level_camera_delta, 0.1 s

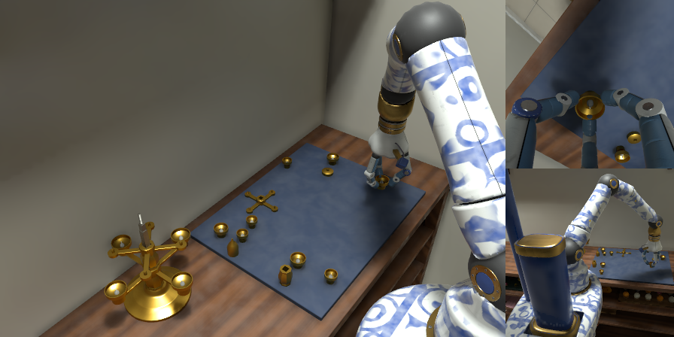R 299 710 896, 1 100 1, -90 0 43, 29, tips 0 -22 146, 20 12 147, -19 11 146. Base. Camera 802, -2 60 80, 100 3 0

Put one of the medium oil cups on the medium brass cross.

R449482473499495500485t500512496i486491493m514493493 B500500500
